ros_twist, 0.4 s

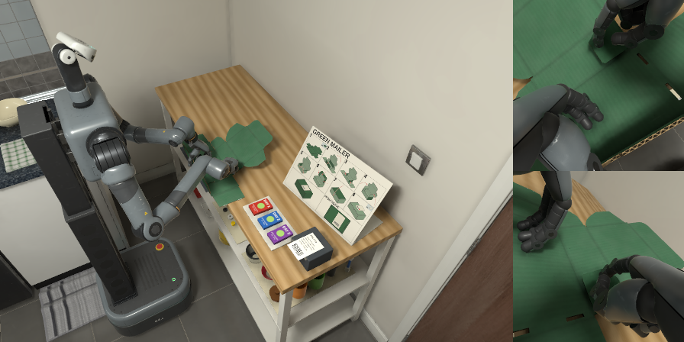R 519 -117 885, 14 13 -98, 72 66 19, 0, tips 35 78 95, 30 113 119, 6 40 65, -13 37 60. L 422 12 893, -34 -3 -94, -94 -4 34, 69, tips 17 -4 123, 27 -90 125, 6 -90 125, -16 -89 121. Base. Camera 48 -1223 2113, 34 62 -71, 87 -49 0

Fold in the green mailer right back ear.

right_twist: {linear: {x: 0.007, y: 0.000, z: -0.006}, angular: {x: 0.00, y: 0.00, z: 0.00}}
right_gripper: {position: 0.000}
right_thumb: {thumb_x: 0.000, thumb_y: 0.000, thumb_z: 0.000}
right_index: {index_x: -0.001, index_y: -0.008, index_z: 0.003}
right_middle: {middle_x: 0.000, middle_y: 0.000, middle_z: 0.000}
right_ring: {ring_x: 0.000, ring_y: 0.000, ring_z: 0.000}
left_twist: {linear: {x: 0.000, y: 0.000, z: 0.000}, angular: {x: 0.00, y: 0.00, z: 0.00}}
left_gripper: {position: 0.076}
left_thumb: {thumb_x: -0.004, thumb_y: 0.000, thumb_z: 0.002}
left_index: {index_x: 0.000, index_y: 0.000, index_z: 0.000}
left_middle: {middle_x: 0.000, middle_y: 0.000, middle_z: 0.000}
left_ring: {ring_x: 0.000, ring_y: 0.000, ring_z: 0.000}
cmd_vel: {linear: {x: 0.000, y: 0.000}, angular: {z: 0.000}}
